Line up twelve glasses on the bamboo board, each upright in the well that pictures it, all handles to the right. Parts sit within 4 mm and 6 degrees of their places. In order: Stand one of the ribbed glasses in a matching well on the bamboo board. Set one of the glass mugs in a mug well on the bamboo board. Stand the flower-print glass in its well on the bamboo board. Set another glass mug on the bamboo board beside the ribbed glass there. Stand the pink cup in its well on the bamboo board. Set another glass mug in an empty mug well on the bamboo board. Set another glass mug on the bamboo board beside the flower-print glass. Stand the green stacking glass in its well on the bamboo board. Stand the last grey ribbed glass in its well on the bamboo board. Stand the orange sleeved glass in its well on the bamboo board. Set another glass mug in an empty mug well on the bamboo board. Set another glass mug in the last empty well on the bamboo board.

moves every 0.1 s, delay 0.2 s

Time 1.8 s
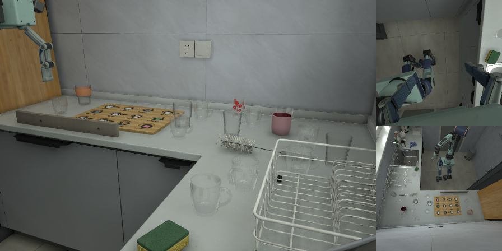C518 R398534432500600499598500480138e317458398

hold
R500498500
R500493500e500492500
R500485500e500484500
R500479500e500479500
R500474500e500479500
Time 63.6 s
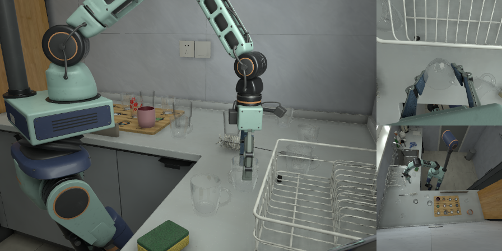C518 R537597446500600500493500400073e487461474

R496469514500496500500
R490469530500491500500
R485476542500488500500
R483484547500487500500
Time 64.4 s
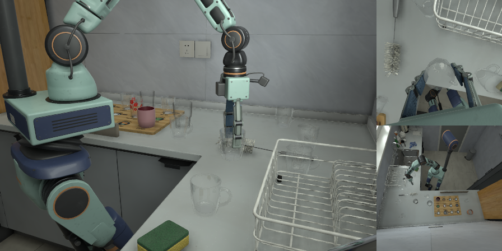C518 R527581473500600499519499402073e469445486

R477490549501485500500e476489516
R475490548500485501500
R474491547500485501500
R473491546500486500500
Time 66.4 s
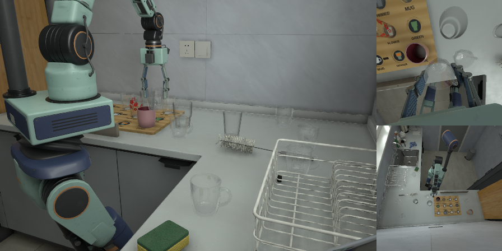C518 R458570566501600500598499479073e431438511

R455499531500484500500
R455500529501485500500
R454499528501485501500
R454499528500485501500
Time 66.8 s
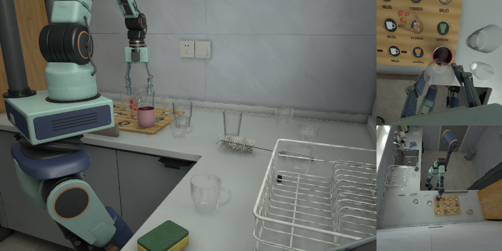C518 R442570578500600499600500499073e424440517

R453500527500485500500
R452502526501485500500
R452506524501485500500
R455512522501486500500
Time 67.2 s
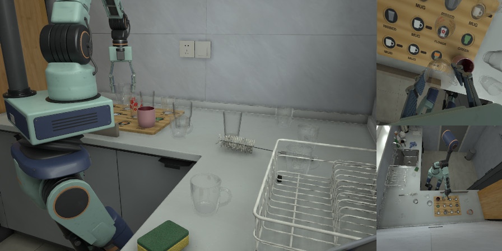C518 R422570591500600499598500522073e418445524

R458521519500488501500
R463526516500489501500
R472522512501492501500
R481514508501495500500
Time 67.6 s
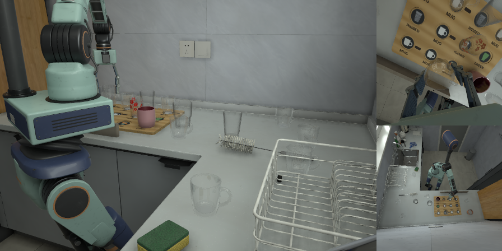C518 R403577600500600499591500541073e411454533

R491506504501497500500
hold
hold
hold
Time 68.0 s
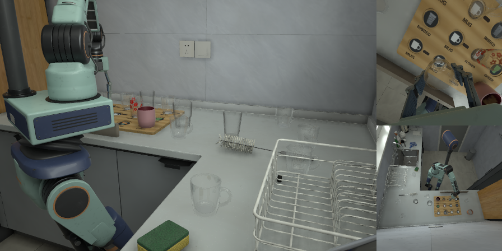C518 R396583603500600500588500548073e409457536

hold
hold
R500508500
R500517501
R500523501
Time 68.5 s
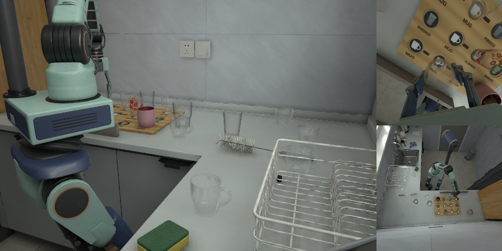C518 R396584603500600500588500547073e409458536

R500523501
R500519500
R500513500
R500507500
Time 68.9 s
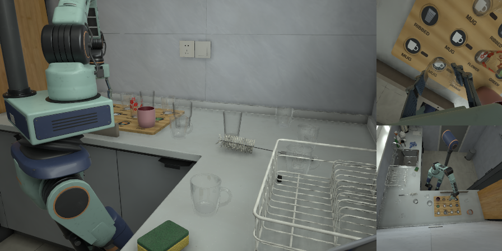C518 R396594603500600500588500547073e409463541

R500504500500500500518
hold
hold
hold
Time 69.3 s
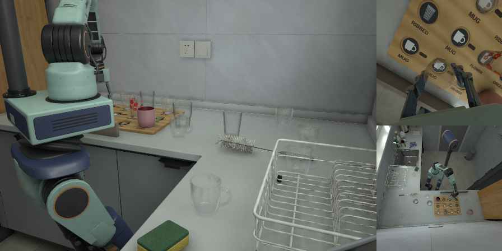C518 R396596603500600500588500547078e408464541

hold
hold
R500488500
R501475499
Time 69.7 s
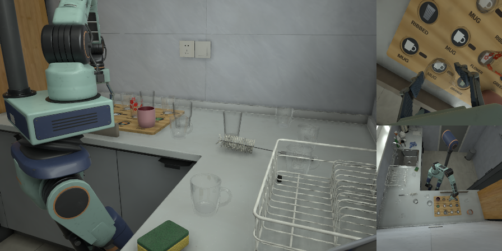C518 R396596603500600500588500547091e408464541

R504462499500501500500
R510457498500502500500
R526463495499505500500
R542476491499508500500e516483484
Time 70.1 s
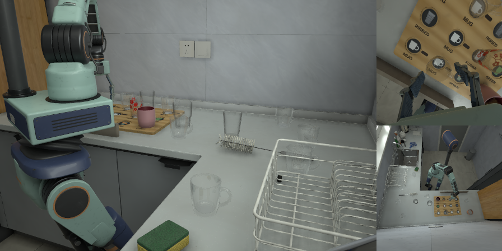C518 R399579603500600501589500545091e410456535

R552488489500510500500e518487487
R553495487500510500500
R553498486499511500500
R553499485499511500500
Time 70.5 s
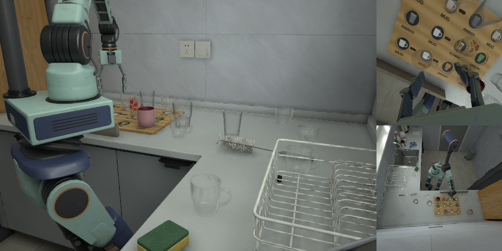C518 R418574598500600501594500534091e418449529

R552500483500511500500
R552500481500512500500
R551499479500512499500
R549499478500512499500
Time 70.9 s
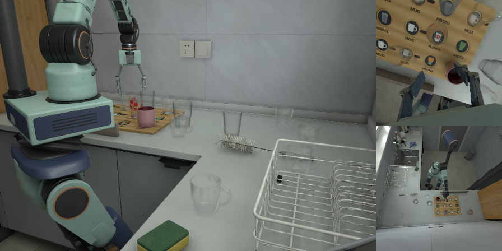C518 R444574589499600500599501515091e428447525

R548499476499512500500
R548500474499512500500
R548500471500513500500
R546499469500513499500
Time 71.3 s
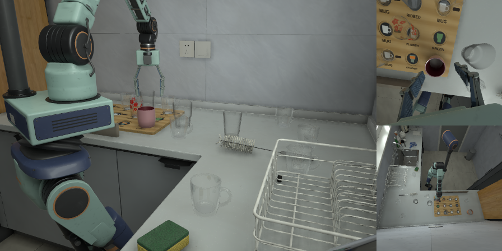C518 R462574580499600500600501499091e436445520

R544499467500513499500
R542499466500514500500
R540500462499514500500
R539500460499514500500e510496488
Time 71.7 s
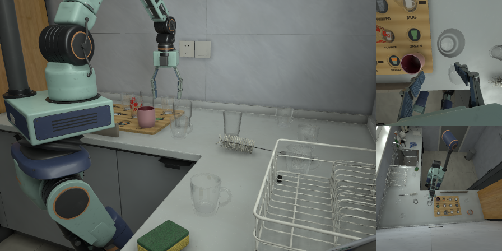C518 R483573564500600500597501476091e443443514

R535499458500514500500
R534499457500514499500
R531499455499513499500
R528499453499513500500
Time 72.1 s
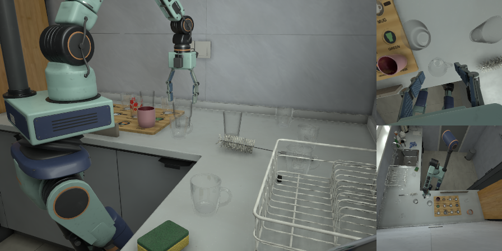C518 R498573545500600500590500456091e448441508

R525499451500514500500
R523499450500514500500
R520500448499514500500
R518500448499513500509
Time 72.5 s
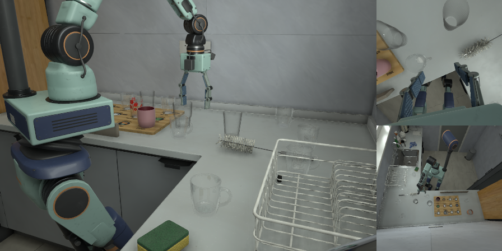C518 R508573523500600500579501439091e452439500

R514499448500513499500
R513499446500513499500
R509501446499512500500
R508503446499512500500
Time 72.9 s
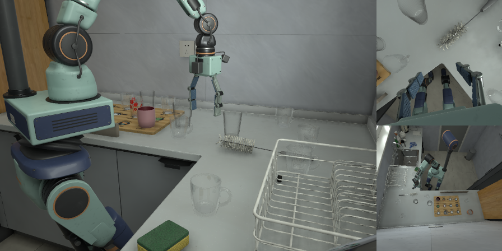C518 R513572503500600501567500426100e455438491

R505504446499512500500
R503504445499512500500
R501504445500512500500
R500503445500511500500
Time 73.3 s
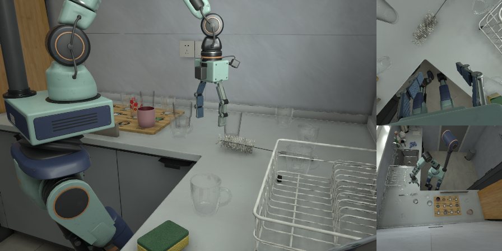C518 R515574480500600500553500415100e458437483

R499503445499511500500
R497504445499511500500e508503485
R495504445499510500500
R493504445499510500500
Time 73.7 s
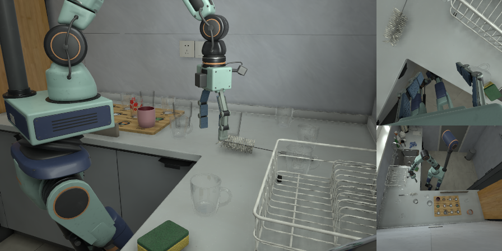C518 R514576453500600500536500407100e461438475

R493504446500510500500
R492505447500510500500
R491509449499509500500
R491513454499508500500
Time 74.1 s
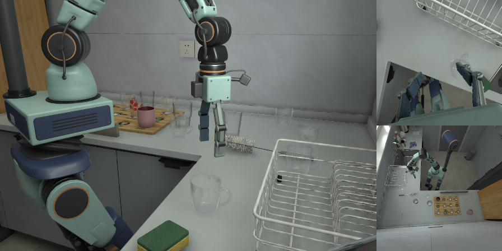C518 R511578430500600501522501402100e465440465

R493515467499506500500
R496514481499504500500
R498509493
hold
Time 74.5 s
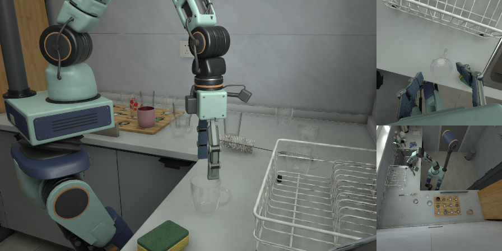C518 R508583418500600500515501401100e470444457

R500500500
hold
R500501500
R499508500
R498517501
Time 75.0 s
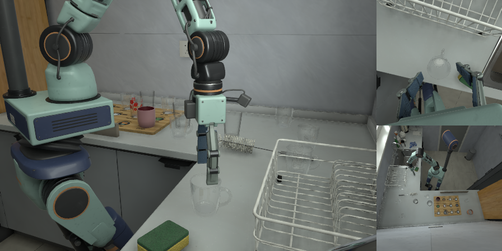C518 R508584417500600500514500401100e471445457

R499524501
R500527500
R500523500
R500515500500500499460
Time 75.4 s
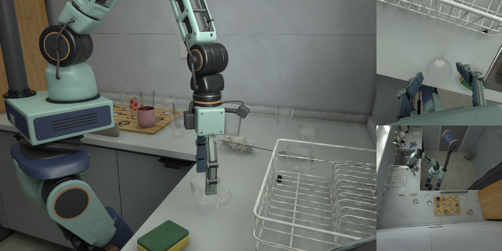C518 R507595418499600500514500401100e476450453

R500507500500500499460
R500502500500500500460
R500500500500500500464
hold
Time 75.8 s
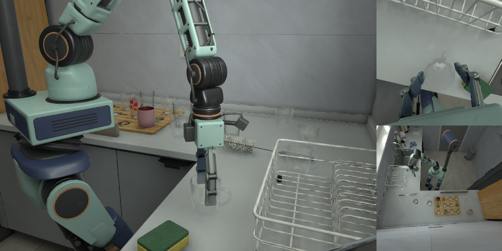C518 R507598418500600500514500401079e478452451

hold
hold
hold
hold
